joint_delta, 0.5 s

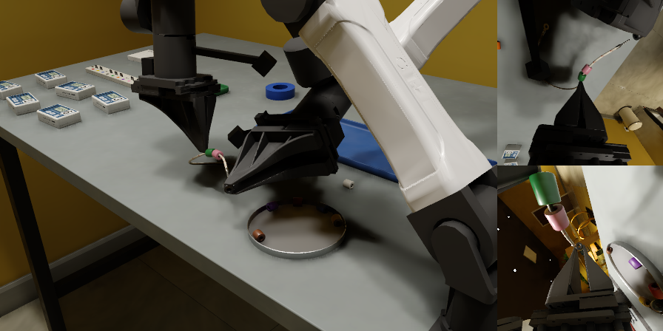R joints 58 53 79 -20 52 -91, 354 309 63, -13 95 -29, -18 -31 -93, 11. L joints 7 44 55 85 98 17, 455 265 72, -6 15 -99, -16 97 16, 0. Camera -32 698 358, 61 -65 -45, -75 -66 -5

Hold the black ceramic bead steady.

R500500500500500500498
